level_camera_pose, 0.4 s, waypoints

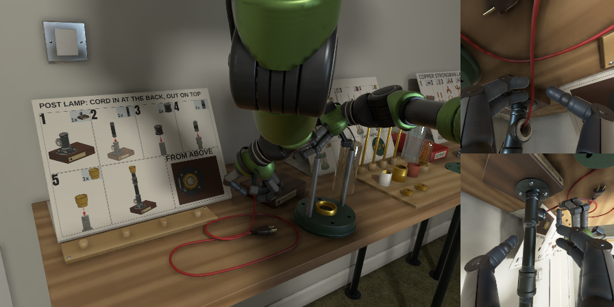R 174 293 834, -80 59 4, 4 12 -99, 60, tips 0 -39 145, 12 38 146, -12 38 147. L 74 411 768, 4 91 40, -99 -2 15, 25, tips 0 21 130, 12 -20 130, -12 -20 131. Base. Camera 451, 2 36 93, 100 -5 0
R543573458420559504504512401060t500500500i500500500m500500500 L518603442504591540401498515025t500500500i500500500m500500500 B500500500

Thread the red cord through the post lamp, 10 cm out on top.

L520603441523577560403515518025i500499500
